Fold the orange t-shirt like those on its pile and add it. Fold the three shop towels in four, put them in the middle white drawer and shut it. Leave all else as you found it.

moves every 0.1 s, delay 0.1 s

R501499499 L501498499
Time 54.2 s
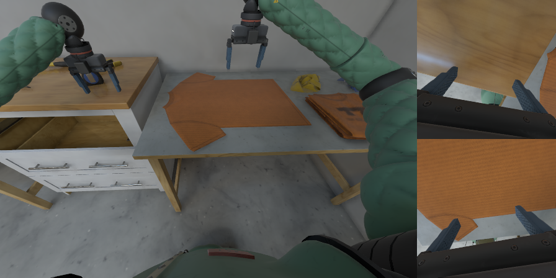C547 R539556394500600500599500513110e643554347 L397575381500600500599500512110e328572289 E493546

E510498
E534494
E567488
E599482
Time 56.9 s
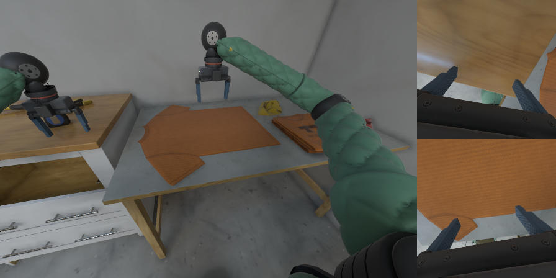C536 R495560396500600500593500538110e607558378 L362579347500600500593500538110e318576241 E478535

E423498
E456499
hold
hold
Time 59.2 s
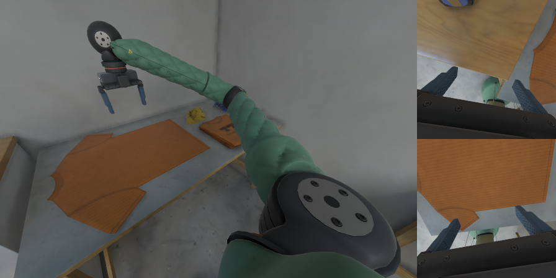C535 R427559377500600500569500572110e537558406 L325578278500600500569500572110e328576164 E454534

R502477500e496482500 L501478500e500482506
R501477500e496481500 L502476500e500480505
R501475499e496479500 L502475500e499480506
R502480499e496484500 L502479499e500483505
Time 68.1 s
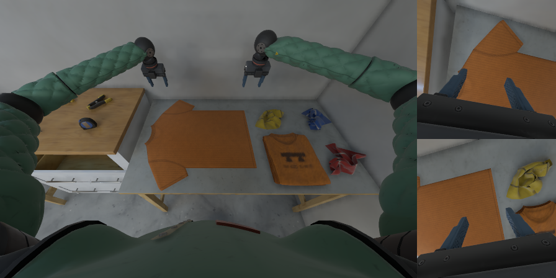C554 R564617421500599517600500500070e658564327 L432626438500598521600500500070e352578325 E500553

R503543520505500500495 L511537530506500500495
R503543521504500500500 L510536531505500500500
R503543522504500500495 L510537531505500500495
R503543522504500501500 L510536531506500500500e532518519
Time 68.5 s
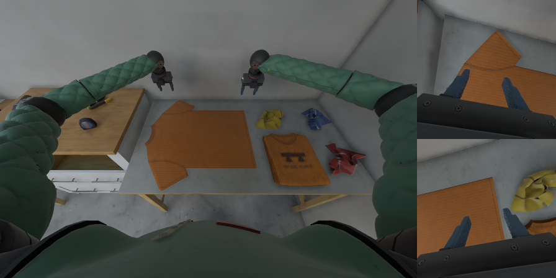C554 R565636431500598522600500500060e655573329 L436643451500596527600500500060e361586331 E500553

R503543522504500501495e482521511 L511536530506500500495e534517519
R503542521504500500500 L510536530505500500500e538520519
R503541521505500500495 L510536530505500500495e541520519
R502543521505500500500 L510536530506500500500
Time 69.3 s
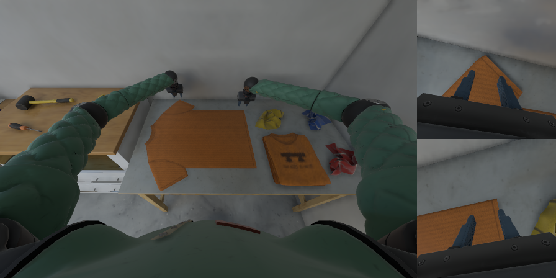C554 R567675451500595532600500500045e643590333 L445675478500592540600500500045e387600342 E500553

L502506504
hold
hold
hold
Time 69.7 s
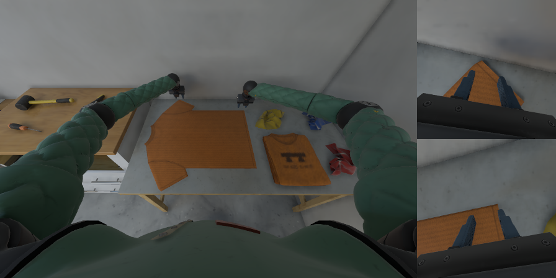C554 R568679452500594534600500500045e641593334 L446679481500591542600501500045e393603344 E500553

hold
R500512500 L499511502
R501523499 L498522503
R502523499 L498522502e527510507
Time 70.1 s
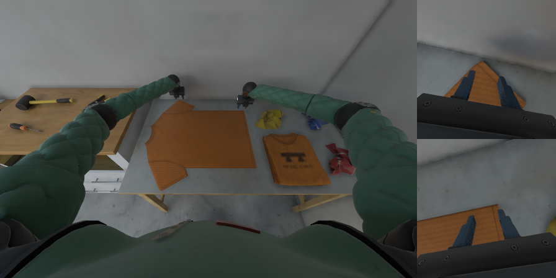C554 R568683453500594534600500500045e640594335 L446683482500591542600501500045e394604345 E500553

R502516499 L498516501e525507507
R500511498 L498510499
R500506498 L500507498
R499503499 L500504498
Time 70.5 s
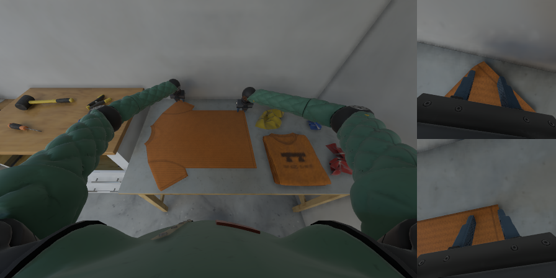C554 R568690453500594534600500500045e638597334 L445690483500591542600501500045e398606345 E500553

R499502499 L500502498
R499501499 L499500499
hold
hold
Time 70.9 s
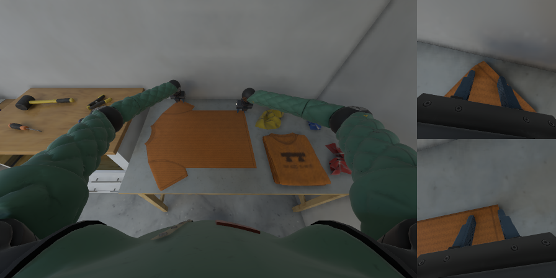C554 R568691453500594534600500500045e638598335 L446691483500591542600500500045e399607345 E500553

R500502499 L499502499
R500503499 L499503499
hold
hold
R499503499500500500493 L499503499500499500493
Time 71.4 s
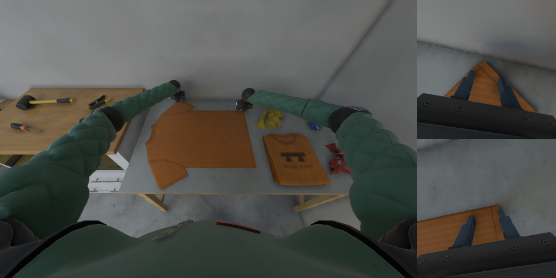C553 R568691454500594534600500500045e637598335 L446691484500591542600500499045e400607346 E500553

hold
L499502499500500500493
hold
hold
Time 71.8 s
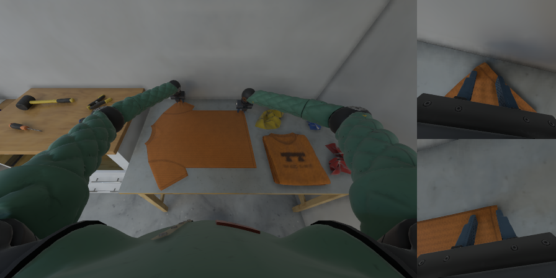C553 R568691454500594535600500500038e637598335 L446691484500591542600500500038e400607346 E500553

hold
R499503499500500500494 L499502499500500500494
hold
R499502499
hold
R499502499499500501494 L499502498500500500494
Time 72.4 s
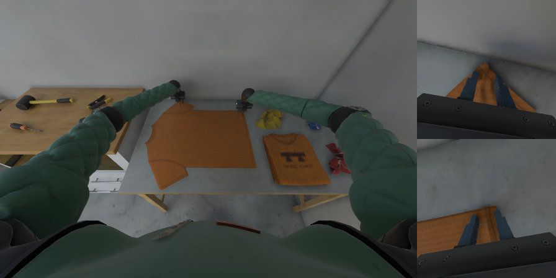C553 R568691454500594535600500500033e637598335 L446691484500591542600500500033e400607346 E500553

hold
R499502498500500500500
hold
R499502499500500500494 L499502499500500500494
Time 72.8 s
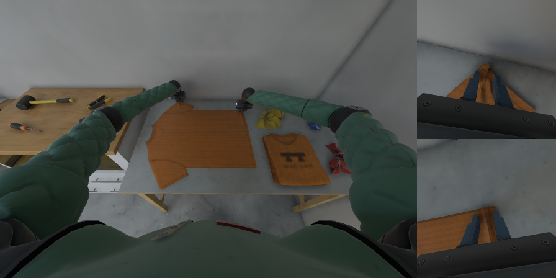C553 R568691454500594534600500500027e637598335 L446691484500590543600500500027e399607346 E500553

hold
hold
hold
R499502498500500500494 L498502498499500500494
hold
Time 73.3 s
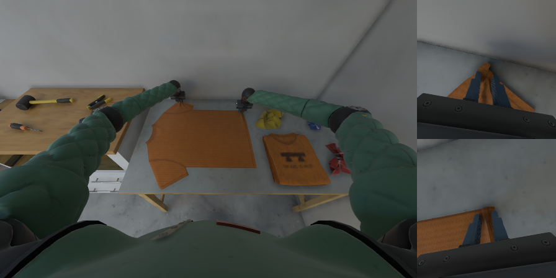C553 R568691454500594534600500500021e637598335 L446691484500590543600500500021e399607346 E500553

hold
hold
R499502499500500500494 L499501499500499500495
hold
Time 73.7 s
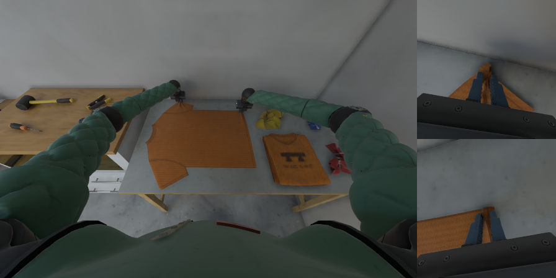C554 R568691454500594535600500500010e637598335 L446691484500591542600500500011e399607346 E500553

hold
hold
R499502498500500500497 L498502498500500500497
L498502498500500500497
hold
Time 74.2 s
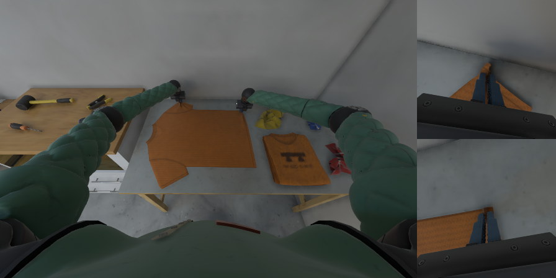C554 R568691454500594535600500500006e637598335 L446691484500591542600500500006e399607346 E500553

hold
L499502499500500500495
hold
hold
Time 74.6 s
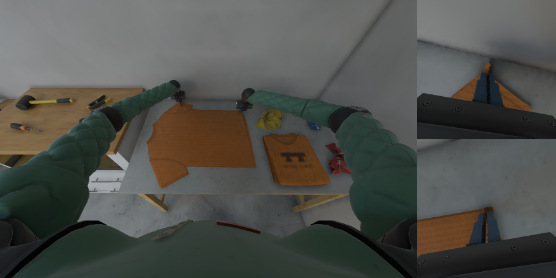C553 R568691454500594535600500500006e637598335 L446691484500591542600500500003e399607346 E500553

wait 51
R499495497500500500500 L498488496501500501500
R499488496501500500500 L498475493
R500482495503500500500 L499467491502500500500
R500480494503500500500 L499468488502500499500e490490500
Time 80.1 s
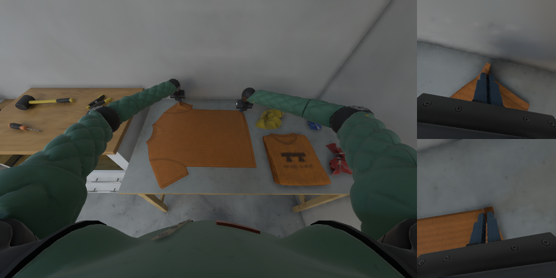C554 R568690452500594535600500500006e638597334 L446686482499590543600501500003e395606344 E500553

R500482492503500500500 L499469486502500500500
R499485491503500500500 L499470484502500500500
R500488491502500500500 L499475481502500500500
R500488490502500500500 L499476478
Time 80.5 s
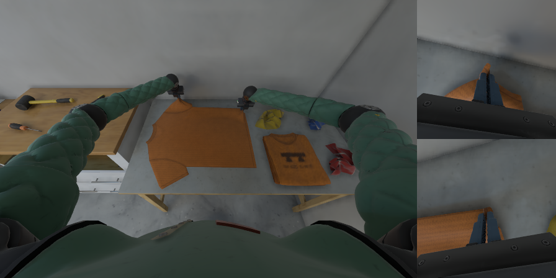C554 R568683450500592540600500500006e644595332 L446674477500589546600500500003e385601341 E500553

R499488488502500500500 L500479476501500499500
R500489487502500500500 L499480475502500499500
R500490487502500500500 L499482473502500500500e485496492
R500491487502500500500 L499482472e487495493
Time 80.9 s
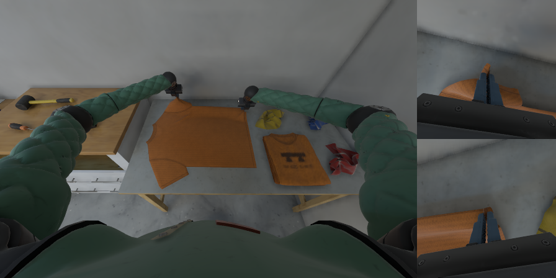C554 R568678445500591543600500500006e648593328 L445665467500587549600500500003e373599335 E500553

R501491486502500500500 L499484472501500500500e487497492
R500492486502500500500 L499487471502500500500
R500494486502500500500 L500489470
R500494486502500500500 L500491470501500500500
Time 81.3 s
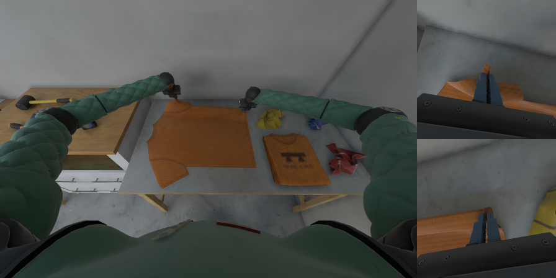C554 R569675440500589545600500500006e653592325 L445658455500586551600500500003e364596329 E500553

R500495485502500500500 L499492470501500500500
R500495485502500500500 L499493469501500500500e488500489
R500496485502500500500 L499494469501500500500e489499490
R500497485502500500500 L500495468501500500500e490501490
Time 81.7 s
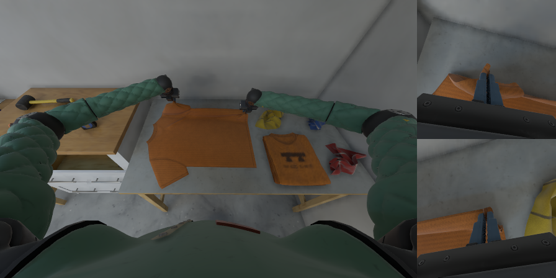C554 R569673434500588548600500500006e657591322 L445655442500585553600500500003e356596323 E500553

R500498485502500500500 L500498468501500500500e490503489
R500498485502500500500 L499499468502500500500e490503488
R500499485502500500500 L500500469
R500500484502500500500 L499502469501500500500
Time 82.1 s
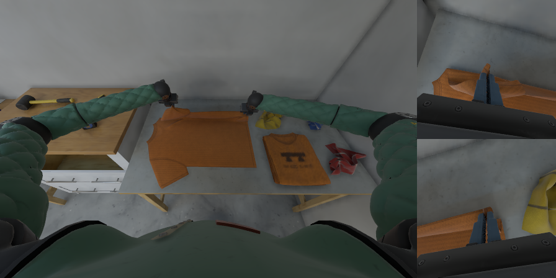C553 R569672428500586551600500500006e660592318 L445654429500584555600500500003e349595316 E500553

R500501485502500500500 L500503469501500500500
R500501486502500500500 L499503470502500500500
R500501486502500500500 L500505470
R500502485502500500500 L499507470501500500500e493503490
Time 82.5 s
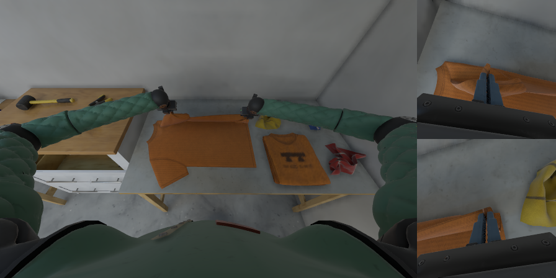C553 R569673422500585553600500500006e663593315 L445656416500583556600500500003e343597309 E500553

R500504486502500500500 L500509470502500500500e494502491
R501506486502500500500 L499511470e495506489
R501506486503500500500 L499513471501500500500e496509489
R500506487 L500515473502500500500e497509490
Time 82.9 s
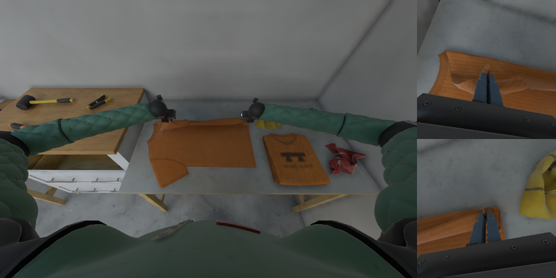C553 R569675417500583556600500500006e666594312 L445660403500581558600500500003e339598303 E500553

R500507488502500500500 L500517474
R500508488503500500500 L500518476502500500500
R500510489503500500500 L499522479
R500510491503500500500 L500523481502500501500
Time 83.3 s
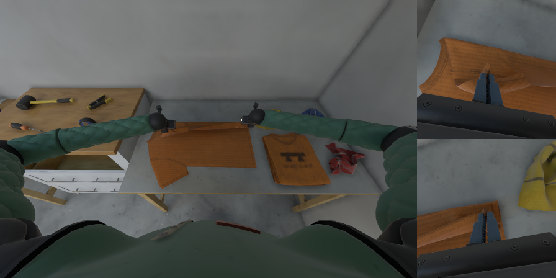C553 R569679411500581559600500500006e667597308 L445668392500580560600500500003e336602297 E500553

R501512492503500500500 L500525484502500501500
R501513494503500500500 L500526487502500500500
R501514495503500500500 L499528490503500500500e504513496
R500513496 L500527493e505512499
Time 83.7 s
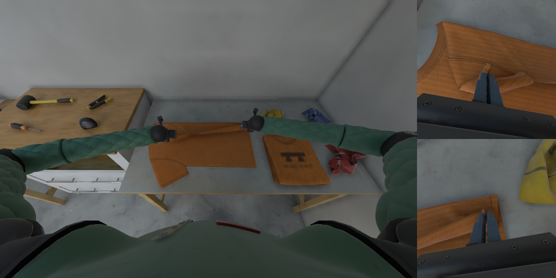C553 R569684409500578562600500500006e668600306 L445679386500578562600500500003e336607293 E500553

R500507497 L500517495
R500502498501500500500
L500499499
hold
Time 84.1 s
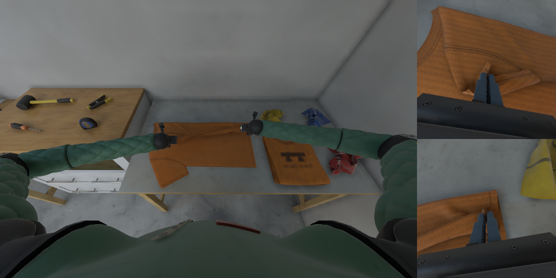C553 R569688408500577564600500500006e667603305 L444687384500577564600500500003e337610292 E500553

hold
hold
R500498499 L500498499
R501497499
L500498499
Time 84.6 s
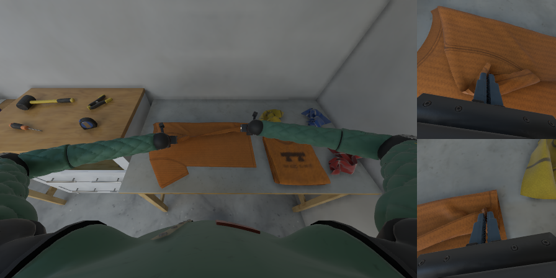C553 R569688408500577564600500500006e667603305 L444687384500577564600500500003e337610292 E500553

hold
hold
R500493503499500499500 L500484507
R500488507 L501469516499499500500
R500486510499500500500 L501464521e503485517
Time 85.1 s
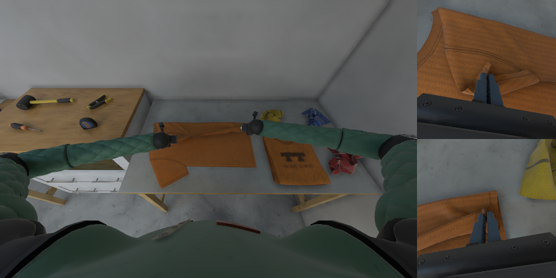C553 R569687408500577564600500500006e667602306 L445685385500577564600500500003e337609292 E500553

R500486510498500500500 L500466522498500500500
R500485511 L500467524
R500487511499500500500 L501470524499500500500
R500488512 L501472525
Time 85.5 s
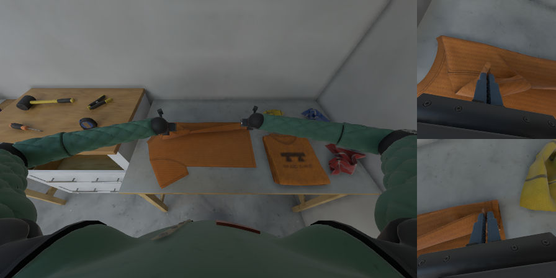C553 R569682413500578562600500500006e667599308 L445670395500578562600500500003e338603298 E500553

R500487513 L500472527
R500488514 L500473530e510490521
R500488515 L501474531e511490522
R500490516 L501476532e513493521
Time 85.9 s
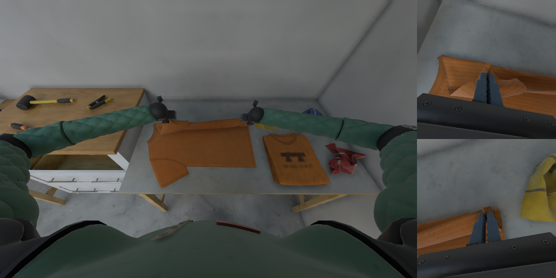C553 R569677419500579562600500500006e665597311 L445659407500579562600500500003e340599305 E500553

R501490517 L501478534e514494521
R500491518 L501481536
R500491520 L501483539
R500492518 L500486535
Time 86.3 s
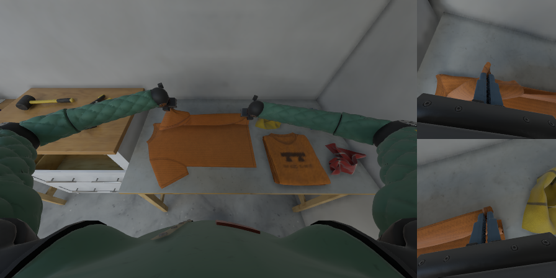C553 R569673427500579562600500500005e663595314 L445650423500579562600500500003e345595312 E500553

R501495513 L500491523501500500500
R500500500503500500500 L500501499503500500500
R499505488505500500500 L500511477505500500500e495507491
R500508482505500500500 L499520464505500500500
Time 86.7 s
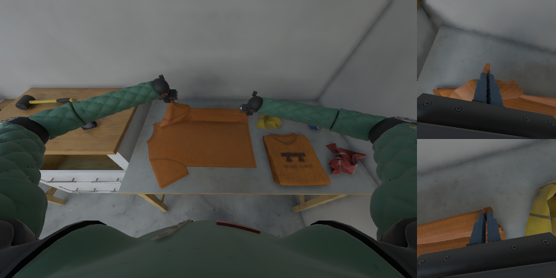C554 R569672432500578563600500500005e661595316 L446647432500578563600500500003e348595315 E500553

R500508483505500500500 L499524462504500500500
R500510485504500500500 L499527466504500500500
R499510488503500500500 L499528472503500500500
R500511490503500500500 L499530474503500500500
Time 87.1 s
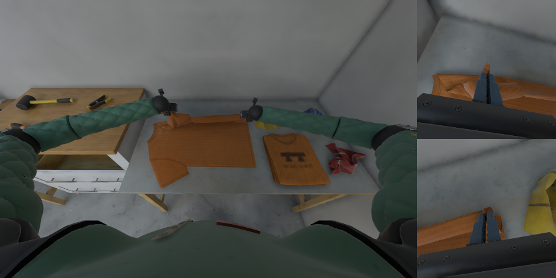C553 R569676426500573568600500500005e664599312 L445658418500573568600500500003e343600308 E500553

R500511490 L500531476503500500500e500515490
R500510491502500500500e497506500 L500532477e501514492
R500509491 L500532480e503515493
R500510492 L499534482e505517494
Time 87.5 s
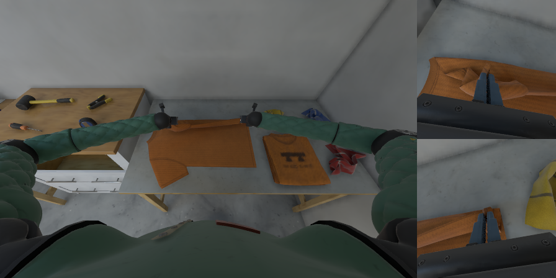C553 R569681422500571570600500500005e664602309 L445672407500571570600500500003e341606301 E500553

R500510494 L500532485e506517495
R500506497 L500521491e505512498
R500501498 L500506497e504505502
Le504502504
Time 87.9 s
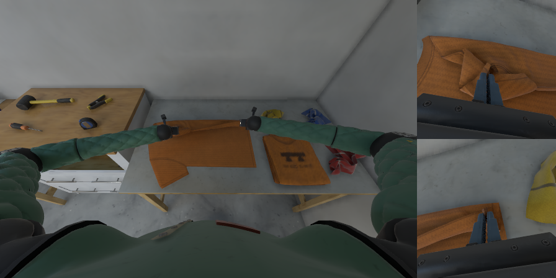C553 R569686420500571571600500500005e664603309 L445685402500571570600500500003e342612298 E500553

hold
hold
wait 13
L500499499501500500515
R500499499500500500504 L499499499501500500506
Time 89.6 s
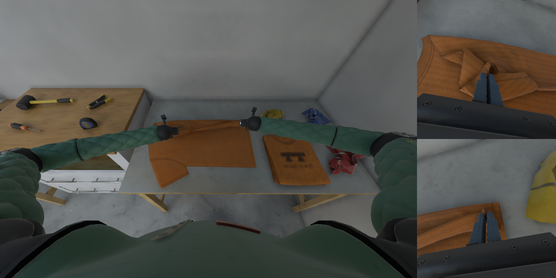C553 R569686419500571571600500500005e664603308 L445685402500571570600500500003e342612298 E500553

R500499499500500500514 L499499498500500500509
L499498498
R500498498500500500509 L499498498500500500519
R500498497 L499498497
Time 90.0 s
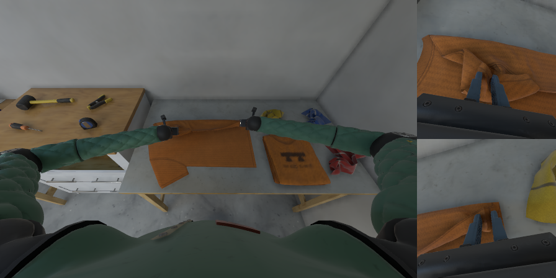C553 R569686419500571571600500500019e664604309 L445685401500571571600500500019e342612297 E500553

R500497497500500500506 L500498496500500500505
R500496494 L500496493
R500495490500500500505 L500494490500500500505
R500493485e503492501 L500492484
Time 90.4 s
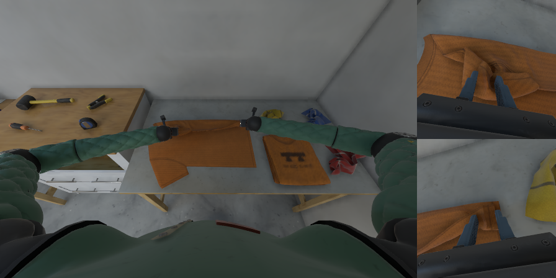C553 R569685418500571570600500500034e665603308 L445684400500571571600500500034e341612296 E500553

R501490480e505477507 L500489478
R500485474498500500500e507475505 L500484472497500500500
R500480469496500500500 L500479468494500500500
R500475463494500500500 L500473462492500501500e490483497
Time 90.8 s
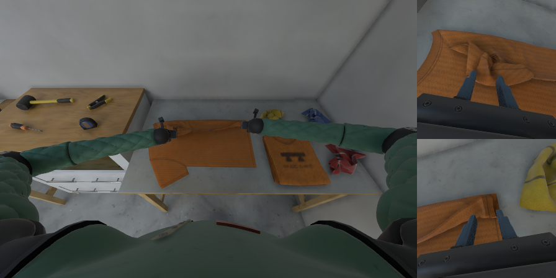C553 R569681410500572570600500500039e668596308 L445680391500572569600500500039e337609293 E500553

R500473457494500500500 L500470456491500501500e488481495
R501478455494500500500 L500475452491500500500e489485492
R500486455494500500500 L500484451491500500500e491491490
R499493454 L501493449492500500500e492494489
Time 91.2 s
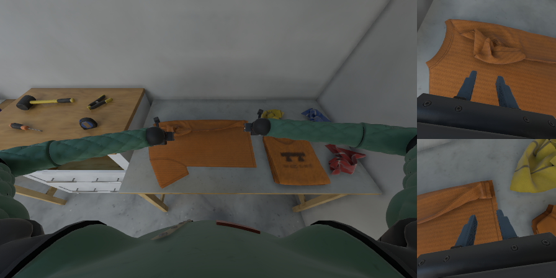C553 R569671393500577564600500500039e675589301 L444669373500580560600500500039e332602289 E500553

R500498453498500500500 L500499448492499500500e493496489
R500500452498500500500 L501502446492499500500e494498489
R500500453498500500503 L501503445492500500500
R500501452498500500500 L501504445492500500500
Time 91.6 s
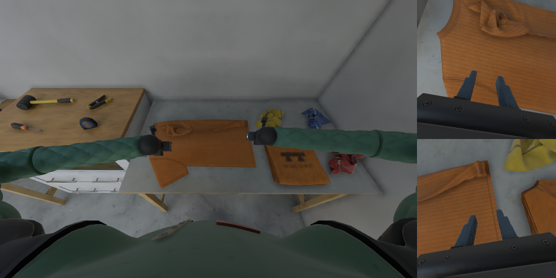C553 R569670373500580560600500500039e680588294 L445668352500586551600500500039e328599283 E500553

R500502454498500500500 L501505449493500500500
R500502459498500499496 L501506454493500500500
R500501465 L501506465494500500500e498500496
R499500479499500500500 L500503484e500499501
